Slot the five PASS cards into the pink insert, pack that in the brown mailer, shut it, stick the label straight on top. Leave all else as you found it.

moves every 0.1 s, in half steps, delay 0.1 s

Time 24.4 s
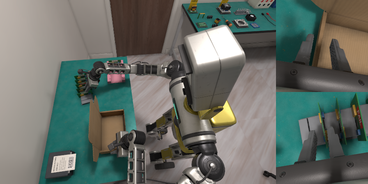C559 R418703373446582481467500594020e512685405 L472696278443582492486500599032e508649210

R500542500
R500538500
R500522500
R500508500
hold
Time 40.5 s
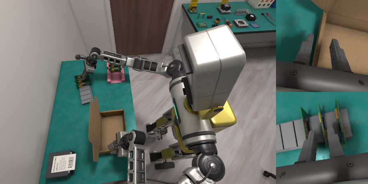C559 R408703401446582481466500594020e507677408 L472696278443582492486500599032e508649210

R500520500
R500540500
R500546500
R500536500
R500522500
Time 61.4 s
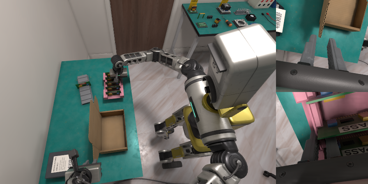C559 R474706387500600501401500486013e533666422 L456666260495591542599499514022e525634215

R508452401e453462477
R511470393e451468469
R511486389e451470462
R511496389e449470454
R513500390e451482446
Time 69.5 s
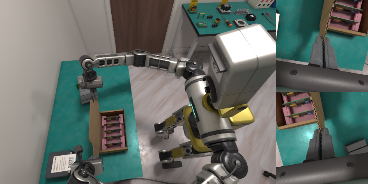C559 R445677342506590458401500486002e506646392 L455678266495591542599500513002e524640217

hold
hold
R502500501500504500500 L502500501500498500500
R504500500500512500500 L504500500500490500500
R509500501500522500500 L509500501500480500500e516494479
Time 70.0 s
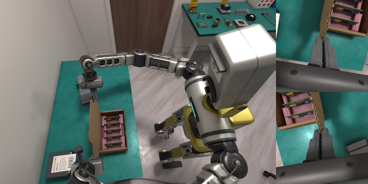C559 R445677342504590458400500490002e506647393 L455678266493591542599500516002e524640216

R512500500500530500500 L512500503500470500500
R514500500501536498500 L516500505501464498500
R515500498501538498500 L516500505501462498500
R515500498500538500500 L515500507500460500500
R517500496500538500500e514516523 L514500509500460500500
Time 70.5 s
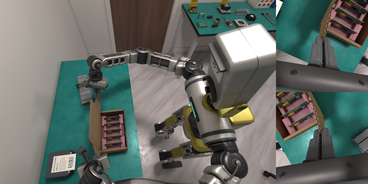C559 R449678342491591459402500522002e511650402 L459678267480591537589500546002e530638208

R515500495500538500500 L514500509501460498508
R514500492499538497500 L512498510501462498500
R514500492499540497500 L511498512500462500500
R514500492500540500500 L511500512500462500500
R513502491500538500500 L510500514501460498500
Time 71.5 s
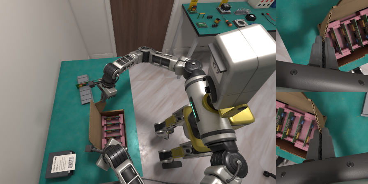C559 R455678337466591475440500580002e514653406 L464678273460591516537500593003e530635208

R510502485500538500500 L506500516500462500500e483482523
R513504487498536503500 L508502517500462504500
R517506487497536508500 L513504517499464509500
R522510488495536511500 L517508518500464512500
R522512488494534513500 L520510517501464513500
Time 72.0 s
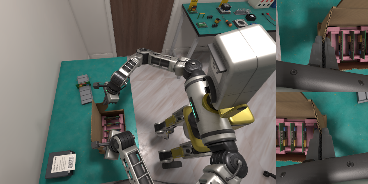C559 R459678334454588487471499596002e512654404 L467679277452588500503502600003e526632213

R522514488494534513500 L517512518503466514500
R525518490494530517500 L521516516503472518500
R529526495492520523500 L527522513501480524500
R533532500492510528500 L531530510500488531500
R536540504494504532500 L533538507498496534500
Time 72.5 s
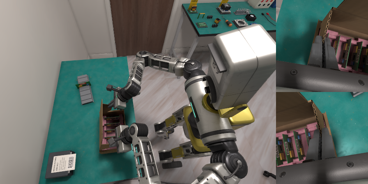C559 R466683332435576494493502600002e514660404 L473683281436576488480498598003e524635217

R530538505495500530500 L530536505497500531500
R519530503496498521500 L519528503499500521500
R511518502498498511500 L511516502500500512500
hold
L502502501500500500516
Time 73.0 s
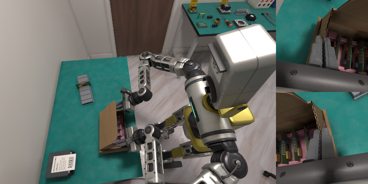C559 R471688333422563491492504600002e519665409 L478689281423562487481496598003e523641218

L500502500499500497500
hold
hold
hold
hold
L509492501
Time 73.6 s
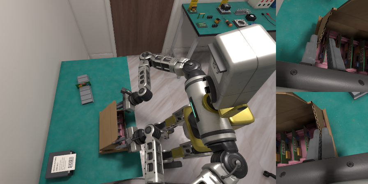C559 R471688333423563491492504600002e519665409 L478689281423563487481497598019e523641218

L526478504e499480502
L534472484e512478481
L530480445e539486442
L518486434502500494497e551486435
L506482461502500485496
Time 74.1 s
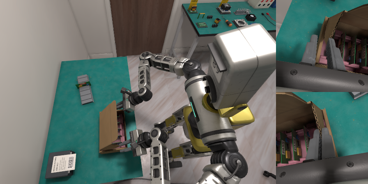C559 R471688333423563492492504600002e519665409 L485684273424564487481496598016e529636209

R500502500500500500500 L497470501503502476500
L497462531503504469497
L501456548504504464500
L508454555505502463497
L510454556505502463500
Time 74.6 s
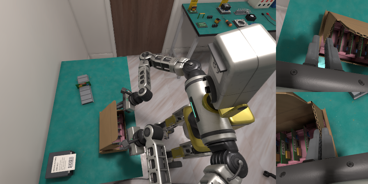C559 R471689333423563492492504600002e519665409 L485674280445583492482498598007e527628214

L511454557504504464497
L507450556504504464500
L502448556504502464500
R498502499 L489452555506502464500
L474460552505504465500
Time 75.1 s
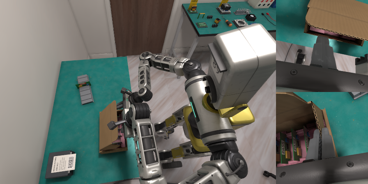C559 R471689333423563492492504600002e519665409 L486660295475597496485500599000e520621229

L463470543505502470500
L464482531502502478500
L474492519501500487500
L489498507502500494500
hold
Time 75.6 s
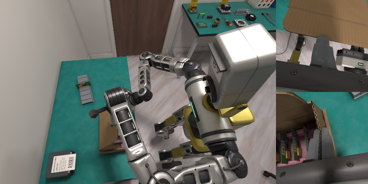C559 R471689333423563492492504600002e519665409 L479656303493600499486500599000e516620242

hold
hold
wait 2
L496500500
hold
hold
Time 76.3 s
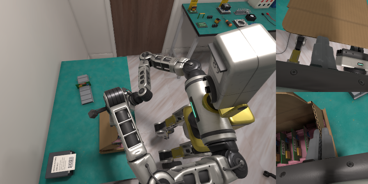C559 R471689333423563492492504600002e519665409 L479656303493600499486500599000e516620242

hold
L502518501499500502500
L504532500500500504500
L507532500499500509500
L513520501498500515500
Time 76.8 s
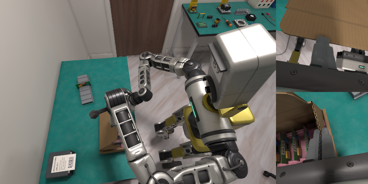C559 R471689333423563492492504600002e519665409 L479660303491600499486500599000e516622240

L513520501497500517500
L512522500498500518500
L512522500497500519500
L509524501497500519500
L507524500497500517500
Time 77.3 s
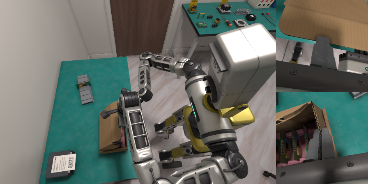C559 R471689333423563492492504600002e519665409 L484663303474596497487500599000e517622236

L504524500497500517500
L504524500497500517500
L503522499498500518500e502498497
L503522499497498519500e502496497
L500522500497498519500
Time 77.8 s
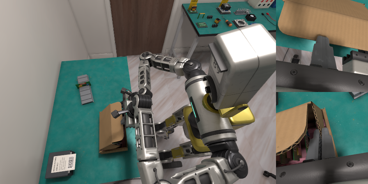C559 R471689333423563492492504600002e519665409 L486668304458591495487500599000e517621235

L500524500498500518500
L498522499498500518500
L498522499497500517500
R500502500500500500516 L498518499498500515500
L498514499499500509500
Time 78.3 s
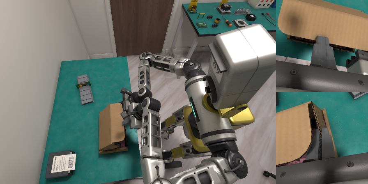C559 R471689333423563492492504600003e519665409 L487672304444582492486500599000e517622236

hold
hold
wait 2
R502498501
R517486503
R532472513
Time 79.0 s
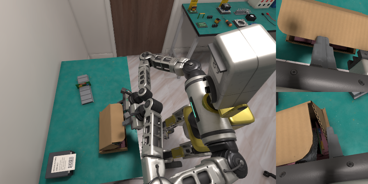C559 R473688333423563492492504600018e519665409 L487673304442581492486500599000e517622236

R522476547
R501486577500498500482
R483484565502486497500
R472474532505474496500
R468466501508468495500
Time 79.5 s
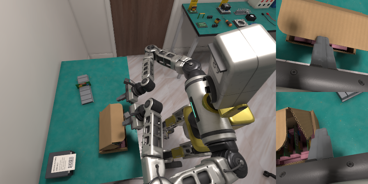C559 R473681346425564485483502598000e530658423 L487673304442581492486500599000e517622236

R470466484508464495500e498464506
R474466477508464495500
R480466476508464495500
R484468473508462495500
R487472473508462495500
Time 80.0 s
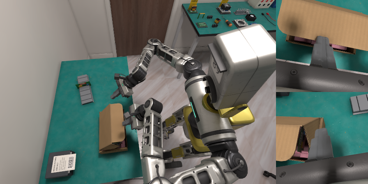C559 R467673341434569469455497589000e528650424 L487673304442581492486500599000e517622236

R487480468508464495500
R487486464508464495500
R487492461508464495500
R486498458508464495500
R487504454508462495500
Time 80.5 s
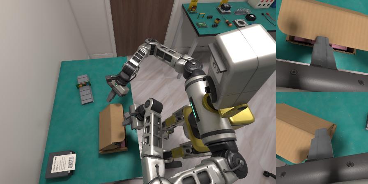C559 R464669332451574454427494569000e521648418 L487673304442581492486500599000e517622236

R485508453508462495500
R485510453508464495500
R486512455509464494500
R489512458508464495500
R491512459508464495500
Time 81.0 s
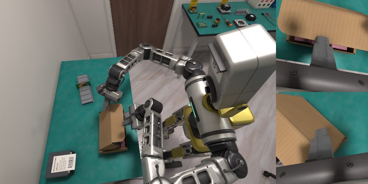C559 R460671320472580446408495540000e512649406 L487673304442581492486500599000e517622236

R492514460508464495500
R494516461508464495500
R497516463508464495500
R500518462508464495500
R500520462508464495500
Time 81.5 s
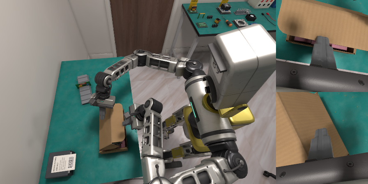C559 R459675309494584446400498507000e505648391 L487673304442581492486500599000e517622236

R500522467507468497500
R508526479506478499500
R517528492503490499500
R514520497
R504508500500500500500
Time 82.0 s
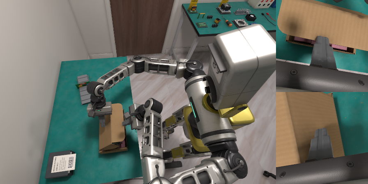C559 R461681303507587450401500486000e504650384 L487673304442581492487500599000e517622236

hold
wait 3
R498500499
R496500500
hold
hold
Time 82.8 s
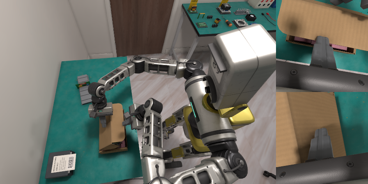C559 R461681303507587450401500487000e504650384 L487673304442581492486500599000e517622236

hold
R500502500 L497508501498500503500
R501504498 L498516499499500509500
R503506499 L500528500499500513500
R506508502 L502538501498500515500
R508512503 L502542501498500515500
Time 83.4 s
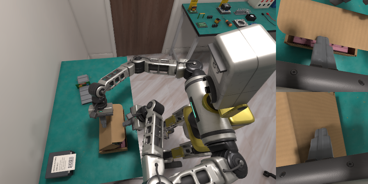C559 R462682303507587450401500486000e504650384 L487678304435575491487500599000e516624238

R508512503 L500542500499500513500
R508512503 L498542499497500512500
R509514501 L496542500498500511500e494518517
R511514502 L491542499499498509500e494520517
R511514502 L491542499498500506500e494522513
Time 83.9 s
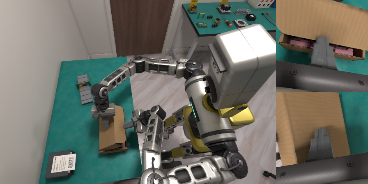C559 R464685304506587450401500487000e505652386 L487689304427568490486500599000e514630242

R513516501 L489542498500500504500e496524507
R513518501 L489542498e497524508
R513520501 L489542498
R515522502 L491538499500500500500
R517528503 L496530500
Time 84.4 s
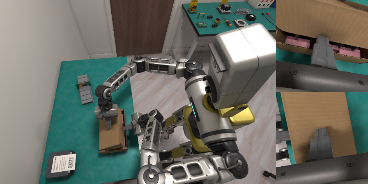C559 R468689304506586450401500487000e506654389 L485699304426566490486500599000e513636244

R517532503 L500518500
R513530501 L501510498
R509524501 L503502499499500502530
R506522502 L515490498497500501500
R506526502 L528480494497504498500
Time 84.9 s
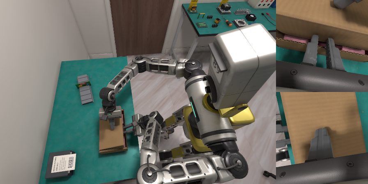C559 R471695304507586450401500487000e508658391 L487702304425566490487501599030e513638245

R506528502 L520480480490512494500
R504528500 L507486462483520489500
R502528501 L499490450478526486500
R502528501 L498490447478528486500e524454439
R500526500 L497490448478528486500e527454442
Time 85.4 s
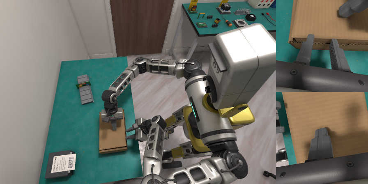C559 R473702305507586450401500486000e509661392 L490698294430571493506516599030e517629233

R500524500 L497492448478526486500e530458445
L496492446478526486500
R500504500 L496490446478526486500
R498482499 L498490447476528485500
R498462499 L497490448476528485500
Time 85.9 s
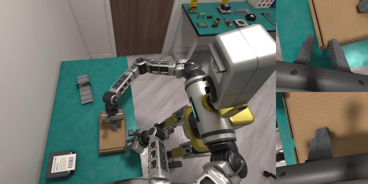C559 R473703305507587451401500487000e509662392 L489695280438578494533533589030e526619219

R498450499 L497490448478526486500
R500458500 L499490450480524487500
R500474500 L498492458483520489500e532478473
R500490500 L498494470488516493500e522482483
L498496485493508496500
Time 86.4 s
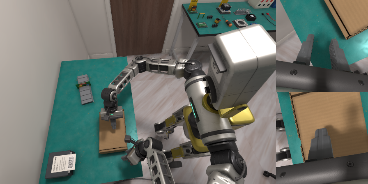C559 R473695305507587450401500487000e508658392 L489693268445583493553541574030e535614210

hold
hold
L499500502500500500500
R498500503 L496502500
R491498522 L478504498493506503500
R479496544 L456508496487512509500e485518509
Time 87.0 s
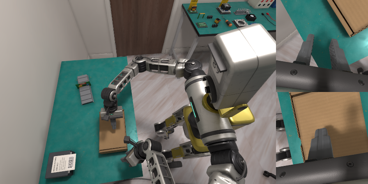C559 R472695305507587450401500486000e508657393 L488693267446584492555542572030e534613210

R469496568 L429510496481516512500e477528509
R462494582 L414512493477520514500e473524521
R457492591 L405514492476522516500e472516530
R456492593 L404514494476524516500e473528523
R458492592 L404514494476524516500e475540517
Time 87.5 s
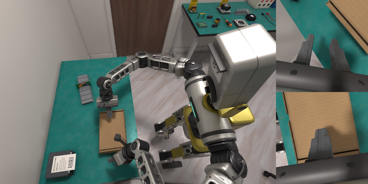C559 R463693325507586450401500487000e512656402 L467696266435575487559561553030e527620216

R460492586 L403514493475524517500e474530526
R468494570 L404514494475522517500
R477498552 L403512496475522517500
R488498526 L406512495476524516500e478544524
L412512494476522516500
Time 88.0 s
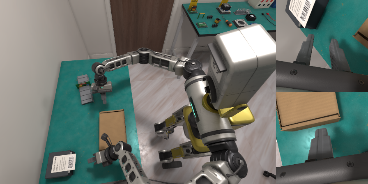C559 R455691344507586450401500486000e513653406 L441700264422561486557578524030e521629223

L428510495483518513500
L448508500487514509500
L472504499492508505500
hold
hold
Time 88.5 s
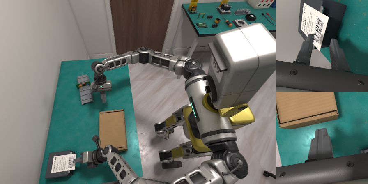C559 R454691344507587450401500487000e513653406 L427702263416553489553585507030e518634228

R500500500
hold
hold
L500498500
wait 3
L486508500
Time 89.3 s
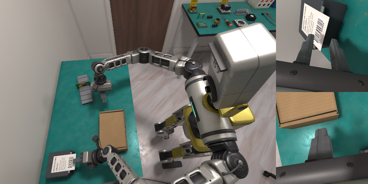C559 R454691344507587450401500486000e513653406 L427702263416553489553585507030e518634228

L472516499
L468518499500498500500
L471514498
L481506500
L493502500
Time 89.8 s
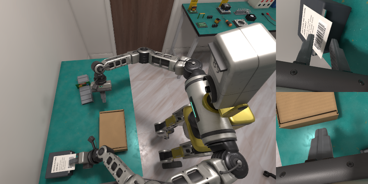C559 R454691344507587450401500487000e513653406 L421705263416553488553585507030e516638233

hold
hold
L500500500500500500470
hold
hold
hold
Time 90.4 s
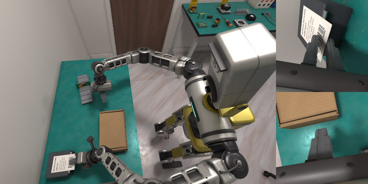C559 R455691344507587450401500486000e513653406 L420702263415552488551586507001e516637232

hold
hold
hold
hold
L507520500
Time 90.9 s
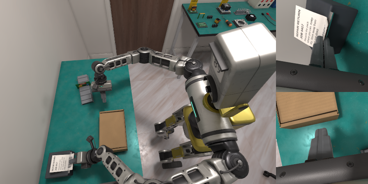C559 R455691344507587450401500486000e513653406 L420702263415551488550586507000e516638232

L516506501
L528490504
L542462505500500496500
L543434506499500502500e518444471
L553422514501500503500e522436473
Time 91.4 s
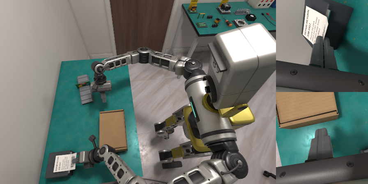C559 R454691344507587450401500486000e513653406 L426697264415552488552585507000e519630227

L561422527501500503500e523438479
L571442549500500504500
L575470569
L576490581499500502500
L576498586
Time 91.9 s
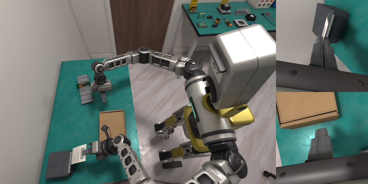C559 R454691344507587450401500486000e513654406 L443683276414549488549587507000e521621227

L576502586501500503500e479496555
L575502587e479496567
L574502585499500502500
L570502580499500502500
L557502564
